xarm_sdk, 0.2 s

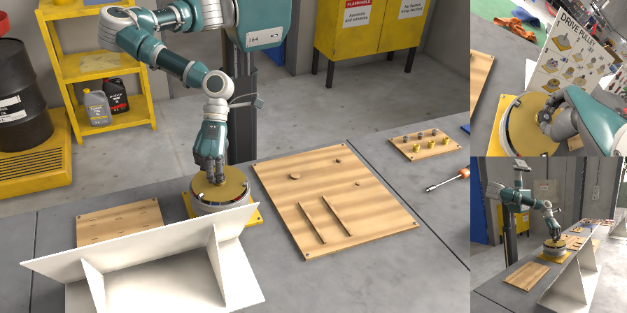R 560 -313 985, 0 -1 -100, 85 -53 0, 21, tips 15 30 124, 24 65 125, 6 66 125, -10 40 64, -21 39 57. Base. Camera 1333 -544 1670, -74 27 -62, 36 93 -3
arm.set_servo_cartesian([559.8, -313.2, 985.2, 180.0, 0.4, 57.7])
arm.set_gripper_position(187)
arm.move_thumb(14.7, 29.6, 123.9)
arm.move_index(23.7, 65.4, 125.3)
arm.move_middle(6.4, 66.0, 125.1)
arm.move_ring(-9.8, 40.1, 63.7)
arm.move_little(-21.1, 39.1, 57.3)
base.move(0.0, 0.0, 0.0)

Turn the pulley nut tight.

arm.set_servo_cartesian([560.4, -313.5, 985.5, 180.1, 0.4, 41.3])
arm.set_gripper_position(55)
arm.move_thumb(19.0, 62.7, 109.2)
arm.move_index(21.0, 45.9, 118.4)
arm.move_middle(5.6, 49.1, 118.0)
arm.move_ring(-9.8, 40.1, 60.8)
arm.move_little(-20.4, 40.1, 55.5)
